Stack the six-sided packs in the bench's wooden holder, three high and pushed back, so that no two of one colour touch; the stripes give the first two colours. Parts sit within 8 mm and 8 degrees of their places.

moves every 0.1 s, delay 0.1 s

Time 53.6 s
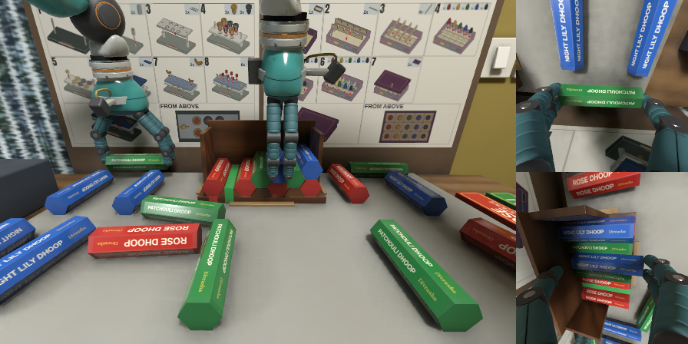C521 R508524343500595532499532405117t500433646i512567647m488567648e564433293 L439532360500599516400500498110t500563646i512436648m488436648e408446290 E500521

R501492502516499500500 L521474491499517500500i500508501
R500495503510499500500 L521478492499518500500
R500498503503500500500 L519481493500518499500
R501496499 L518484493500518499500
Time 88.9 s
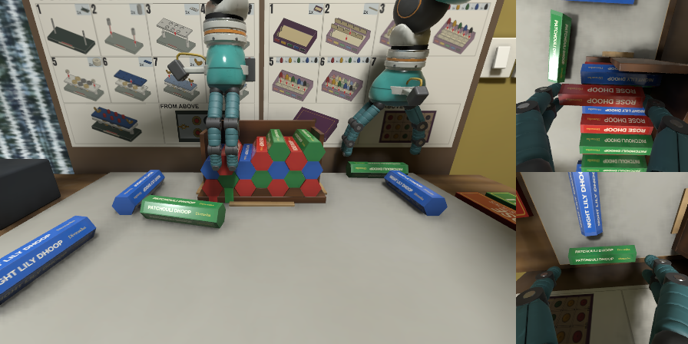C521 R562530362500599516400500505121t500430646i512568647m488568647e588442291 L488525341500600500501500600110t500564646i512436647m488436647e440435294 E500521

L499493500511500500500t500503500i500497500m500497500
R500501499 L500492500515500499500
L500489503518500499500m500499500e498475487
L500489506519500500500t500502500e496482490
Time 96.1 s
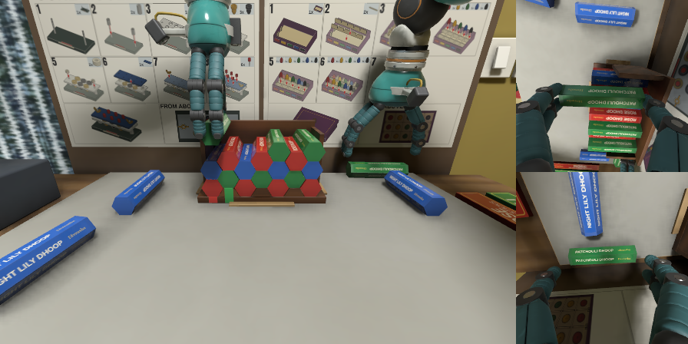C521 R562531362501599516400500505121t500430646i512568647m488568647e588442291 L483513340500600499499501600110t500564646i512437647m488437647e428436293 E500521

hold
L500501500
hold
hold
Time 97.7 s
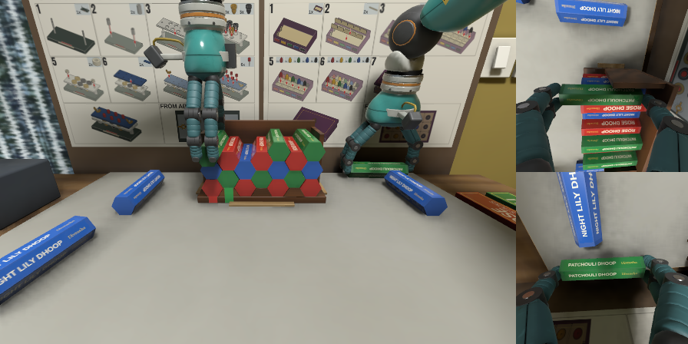C521 R562539362501599516400500505111t500436646i512564647m488564648e587447292 L482520342500599511501489599116t500567645i512434647m488434647e426436293 E500521

R497474499500494500500t500510501i500491501 L500492510513500500500t500502500m500501500
R493464498499489500500t500510501 L500495511508500500500m500501500
R488462497499485500500 L500498509504500500500
R483466495500483500500 L500499505
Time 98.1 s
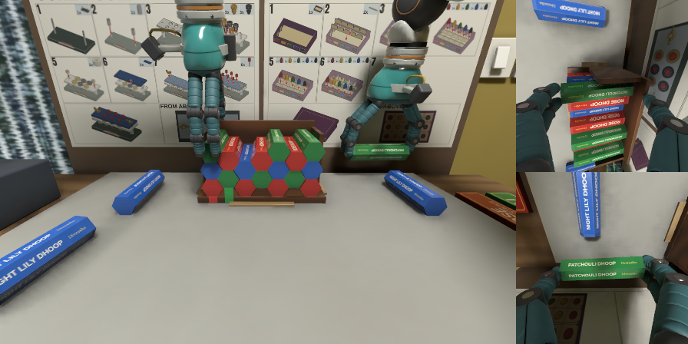C521 R560527361499599516400500493110t500436646i512563647m488563647e589442290 L481516346500596528501472596119t500569645i512433647m488434647e425431290 E500521

R480472493500483500500 L500498500
R479477493500483500500 L500495495
R478481493500482500500 L496493488m500499500
R477485493499482500500 L491494482499501500500
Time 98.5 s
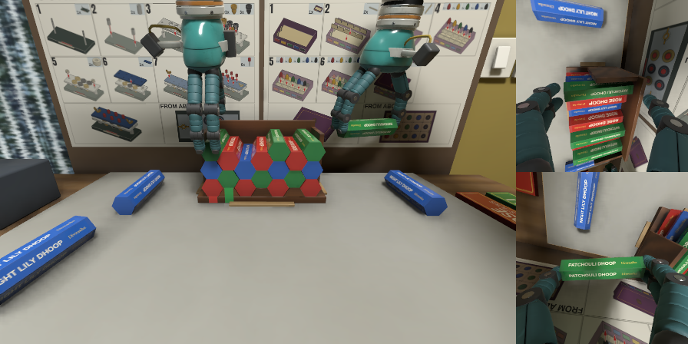C521 R551516358495599515405500467110t500436646i512563647m488563647e589436288 L481515345500596528501472596119t500570645i512433647m488434647e425430290 E500521

R476487493499482500500 L484497476497502500500i500499500
R477489493500482500500 L478500471496502500500m500499500
R477491493500482500500 L475503468495502500500e474493486
R477492493500483500500 L475504468494503501500
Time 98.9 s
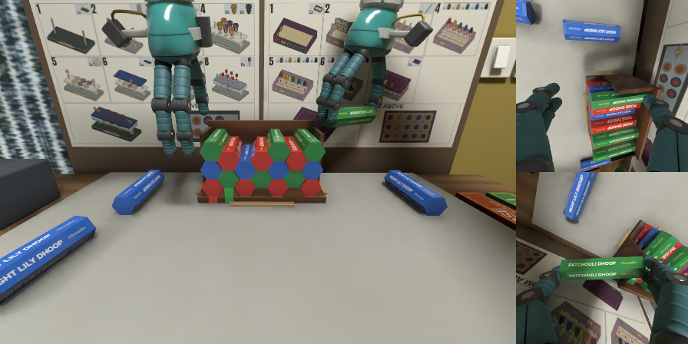C521 R541510355491599513418500443110t500436646i512563647m488563647e587434288 L474514334501597524503476597120t500569645i512432647m488432647e416427285 E500521

R477494492500483500500 L475506469493504501500
R476494492500482500500 L474507469493504501500
R475496493500482500500e487499505 L473508469493504501500
R475497493500482500500e486499505 L473509469492504501500
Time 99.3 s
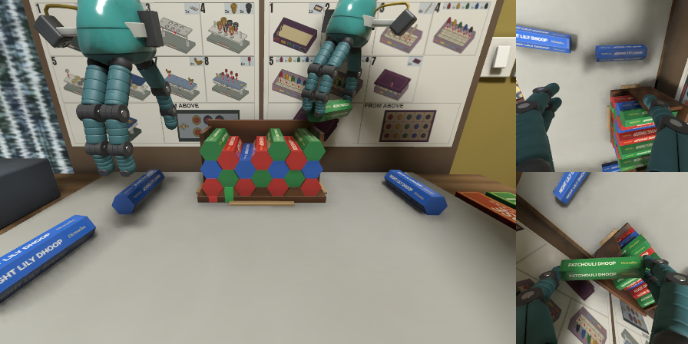C521 R531507352488599510436500423110t500436646i512563647m488563647e584434289 L463517320501599515509485598121t500569645i512432647m488432647e405426279 E500521

R475498492500482500500 L474510470492504501500
R475499492499482500500 L474512470493504501500
R473499492499483500500 L475512472495503501500
R471501491500483500500 L476514473495502500500
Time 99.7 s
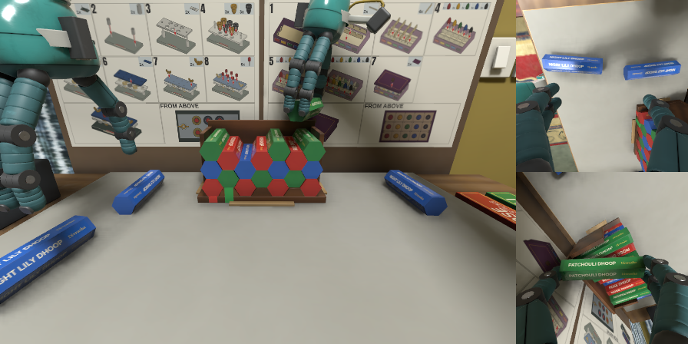C521 R519506348486599506459500409110t500436646i512563647m488563647e578434291 L451521307500600505515495599121t500569645i512432647m488432647e394428273 E500521

R469503490500482500500 L479515476496502500500e484506487
R468504490500482500500 L484514482497502501500
R465507489500483501500 L490512489
R465510489500485501500 L495511495499500500500e494509500
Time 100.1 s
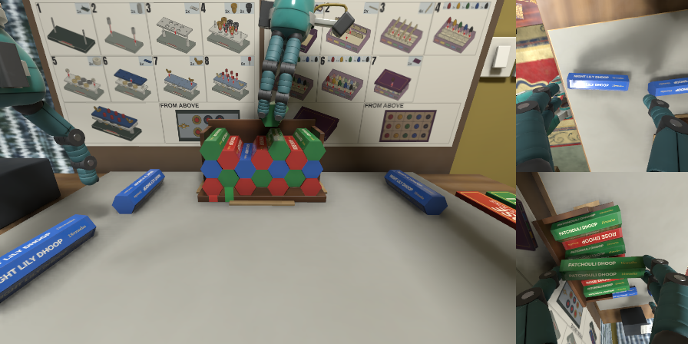C521 R506508344485599502485500401110t500436646i512563647m488563647e570437294 L443527298500600500518500598121t500569645i512432647m488432647e386431267 E500521

R473514491500489500500 L498509497e496511502
R482515495500493500500 L499506499e498508502
R492512498 Le499504501
R498507499
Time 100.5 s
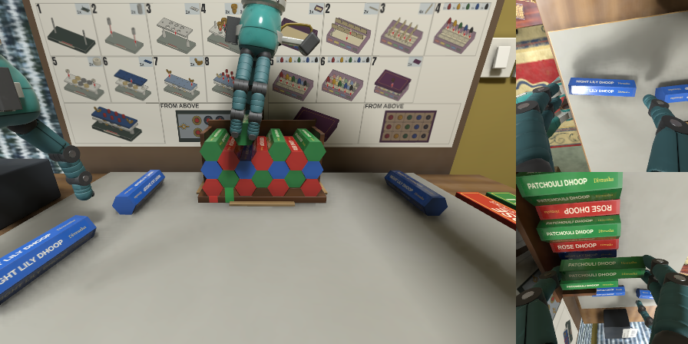C521 R495514341484599500499499400110t500436646i512563647m488563647e562441296 L442531297500600500518500598121t500569645i512432647m488432647e385435267 E500521

hold
hold
hold
R500504501 L500506500
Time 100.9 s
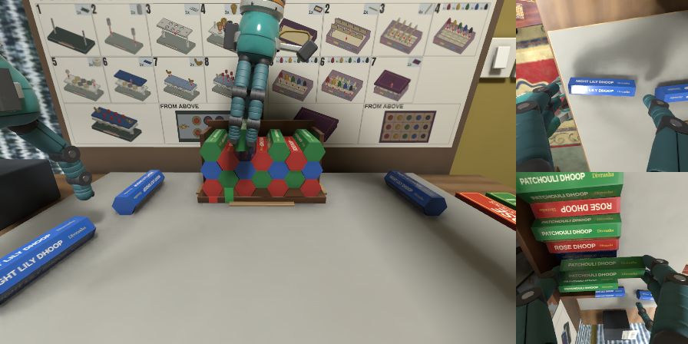C521 R495515341484599500499500400110t500436646i512563647m488563647e562442296 L442531297500600500518500598121t500569645i512432647m488432647e384435267 E500521

R501509500 L500512500
R501512500500499500500 L500516500
R500510501 L500516500
R500508501 L500513499
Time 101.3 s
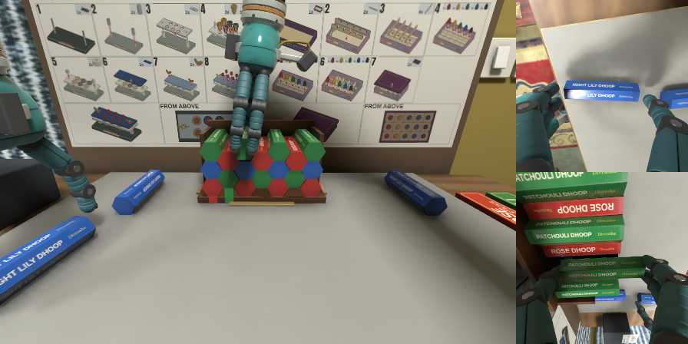C521 R495519341484599500500500400110t500436646i512563647m488563647e562443297 L442536297500600500518500598121t500569645i512432647m488432647e385437269 E500521

R500506500t500508501i500494501m500494501 L500509499t500495500i500504500m500504500
R500504501t500503501i500498501m500498501 L500505500t500489500i500511500m500511500
R500501501501500500500t500499500i500501500m500501500 Lt500496501i500503501m500502501
R501497501506500500500t500498500i500502500m500502500 L500501500t500494502i500504501m500503501
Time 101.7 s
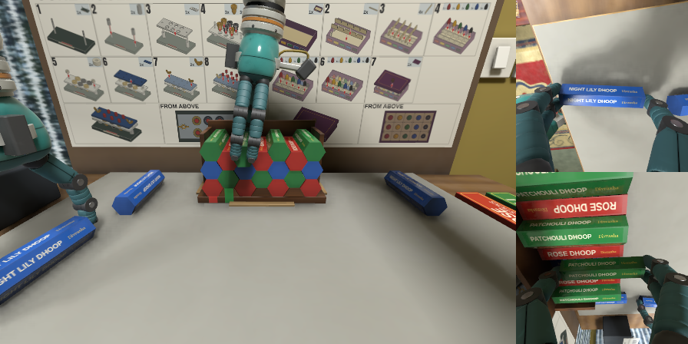C521 R495521341484599500500500400111t500436646i512564647m488564647e561445297 L442539297500600500518500598111t500565645i512437646m488437647e386439271 E500521

R501494501511500500500t500497500i500503500m500503500 Lt500489503i500506502m500506502
R500491503515500500500 L500497500i500508502m500508502
R499490506517500500500m500501500 L501492500t500489502i500509502m500509502
R500492509514500500500t500499500 L503484503t500489501
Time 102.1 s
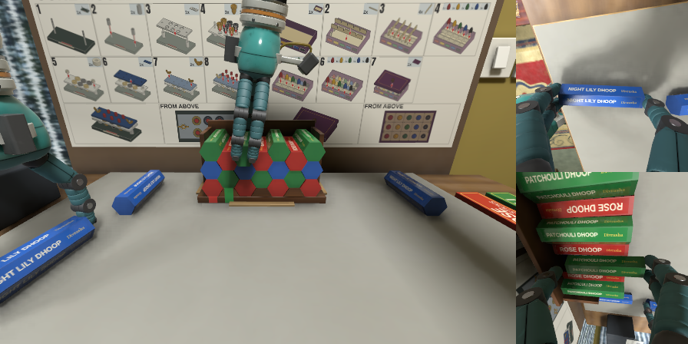C521 R496518343484597517500517402118t500432646i512568647m488567647e564439295 L442539297500600500517500598110t500563646i512436647m488436647e386439271 E500521

R500495510508500500500i500499500m500499500 L506478506500499500500m500509501
R500498509504500500500 L512474512
R500499505 L518472518500498500500e516485507
R501496499e499495499 L523474522499497500500
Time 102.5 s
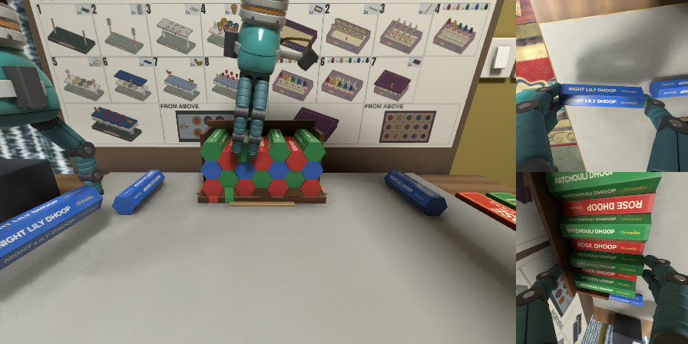C521 R495517347484595528500529404118t500432646i512567647m488566647e564436294 L446529300500600500516500599110t500563646i512436647m488437647e387435270 E500521

R503493494e501491496 L525477524500497500500
R511493492499500500500m500501500 L525480524500497500500
R522497491498500499500i500501500 L525482524500497500500
R534495493497500498500t500499500 L528480526501497500500
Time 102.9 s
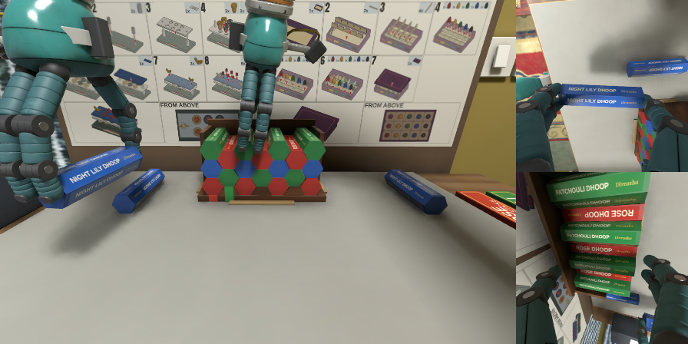C521 R499514344484595527500528404118t500432646i512567647m488567647e566433293 L456519310500600499512501599110t500563646i512436647m488437647e396430276 E500521

R544502493495501497500 L528484526500497500500
R548505494494501497500 L527486526500497500500
R549506495493501497500 L527487527500497500500
R548507496493501496500 L528489527501497500500
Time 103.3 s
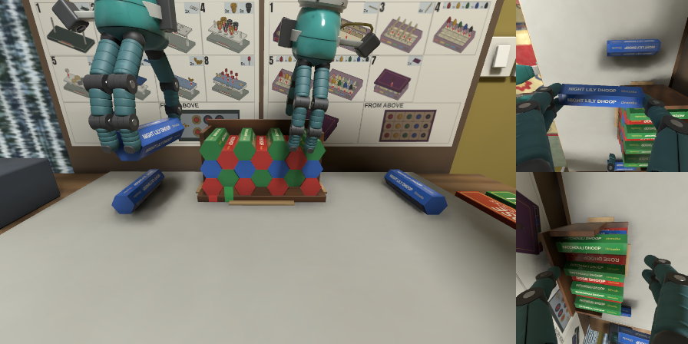C521 R518514341488597521500521402120t500431646i512568647m488567647e579432290 L468512322500600499507501600110t500563646i512436647m488437647e408429283 E500521

R549508497493500496500e525504491 L528490527501497500500e533501514
R549509497492500496500m500501500 L528492527500497500500e534502512
R549509497493501496500 L527494526501497500500
R547512497493501496500 L523499522
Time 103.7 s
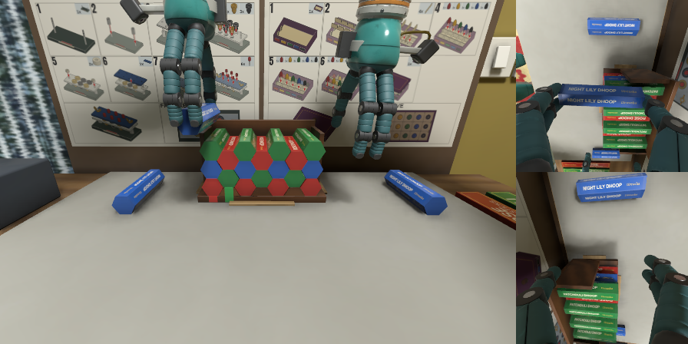C521 R539518339494599510500510401121t500430646i512568647m488568647e591434286 L481508334500600499503501600110t500563646i512436647m488437647e422430289 E500521

R547513498494501496500 L519502518
R544515498495500497500 L512506512
R539515498496500497500 L506508506500499500500
R529515499497500498500 L502507503
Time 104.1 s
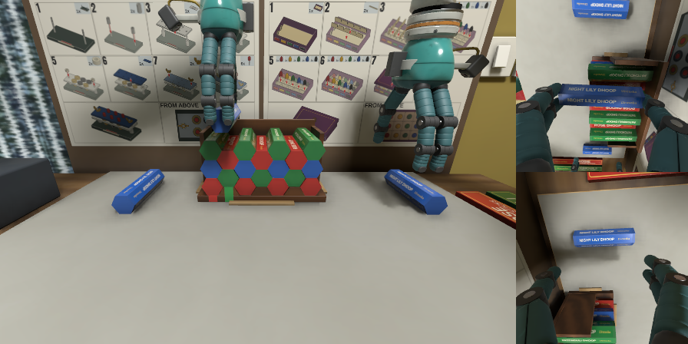C521 R559524338498600502500502400121t500430646i512568647m488569647e600438282 L488509340500600499501501600110t500563646i512436647m488437647e432433293 E500521

R517514499e503503499 L500505501
R507511499e501503501 L499502500
R502507500e500504502
Re499502502
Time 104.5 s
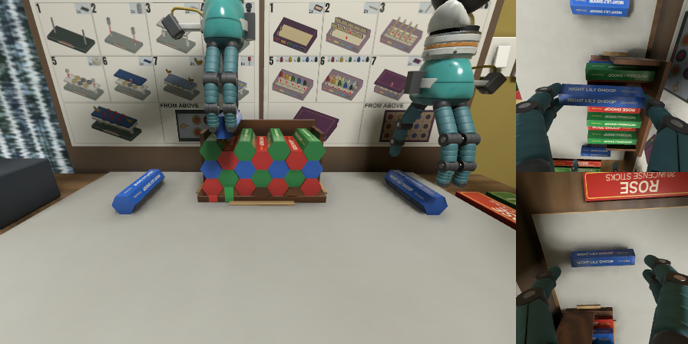C521 R565530337499600500500500400121t500430646i512568647m488569647e603441281 L488511341500600499501501600110t500563646i512436647m488437647e433435293 E500521

hold
hold
L500501500
R500501500 L500501500
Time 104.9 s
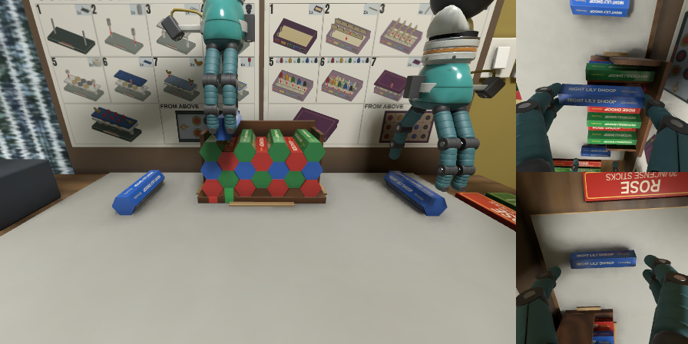C521 R565530338499600500500500400121t500430646i512568647m488569647e603441282 L488511340500600499501501600110t500563646i512436647m488437647e433435293 E500521

R499506500 L501504500
R499512499 L501508501
R500515499 L500511501
R500516500 L500511501
